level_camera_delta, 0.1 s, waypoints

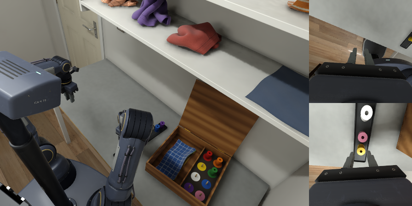R -61 955 621, 0 100 0, 81 0 -59, 38. L -383 793 782, 0 100 0, 88 0 -48, 23. Base. Camera 1835, 7 70 71, 99 -10 0

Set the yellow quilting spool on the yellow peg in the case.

R500520500500498500501 L501500500 B500500501
